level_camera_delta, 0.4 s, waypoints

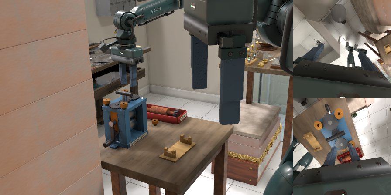R -79 359 1136, -1 100 0, -71 0 70, 38. L 74 147 399, 0 100 0, -12 0 99, 110. Base. Camera 561, -2 35 94, 100 4 0

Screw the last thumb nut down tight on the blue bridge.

R555554545500489499500 L500500500 B500500500
